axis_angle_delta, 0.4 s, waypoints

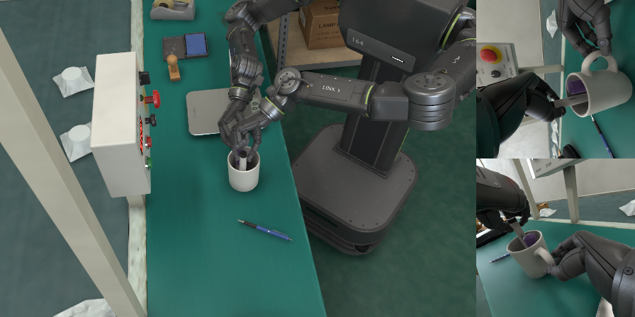R 513 -166 61, 36 74 -57, 90 -43 0, 8, tips 13 27 104, 19 47 106, 3 49 105, -11 41 103, -23 43 92. L 580 -104 127, 62 35 -70, -51 86 -1, 5, tips 14 -27 104, 13 -52 105, 6 -38 53, -8 -36 48, -18 -35 43. Camera 1110 297 1025, -47 -37 -81, -61 79 -1

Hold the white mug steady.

right position: 0.0 0.0 0.0; rotation: -0.04 -1.00 -0.06 0.1; gripper: 0.0; thumb: 0.2 1.7 -0.6; index: -0.2 -1.1 -0.4; middle: 0.0 -0.5 -0.2; ring: 0.0 0.1 0.0; little: 0.0 0.0 0.0
left position: 0.0 0.0 -0.2; gripper: 0.0; thumb: -0.1 -0.6 -0.1; index: 0.0 0.6 -0.2; middle: 0.0 0.0 0.1; ring: 0.0 0.0 0.0; little: 0.1 0.1 0.1
